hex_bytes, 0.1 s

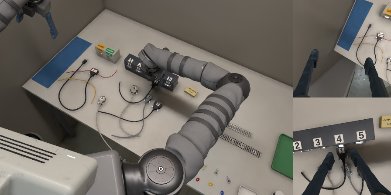R 62 891 638, 12 97 23, 87 1 -50, 45. L -417 606 686, -32 93 19, 90 36 -23, 124. Camera 977, 2 86 51, 100 -2 0

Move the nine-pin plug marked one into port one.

7F17FA85D7EA805809A3D800800800800800800000
